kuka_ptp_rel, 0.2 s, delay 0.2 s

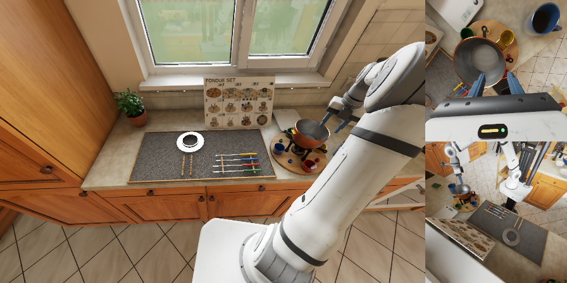R joints 30 25 89 4 66 -5, 545 -271 234, 3 5 -100, -45 -89 -6, 49. Torso joints 558. Base. Camera 1 160 687, 66 9 -75, 13 -99 0

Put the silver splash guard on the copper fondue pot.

PTP_REL {A1 -5.02, A2 -2.21, A3 3.27, A4 -0.19, A5 -1.32, A6 2.61}
GRIP(106.7)
